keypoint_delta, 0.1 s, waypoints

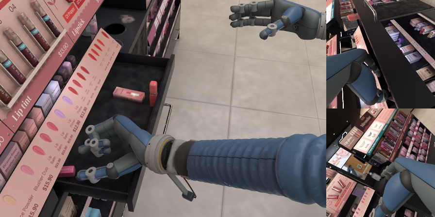R 285 574 944, -94 7 -34, -33 12 94, 154, tips 26 -17 196, 37 167 199, 7 168 200, -22 168 194. L -199 716 494, -91 37 -17, 15 -9 -98, 34, tips 27 -36 198, 27 -123 200, 11 -70 120, -18 -65 106. Camera 773, 0 72 69, 100 0 0

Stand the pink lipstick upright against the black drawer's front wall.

R501500500499500501499500501 L491498496498523534510515527t500498500i500505500m500500500r500500500
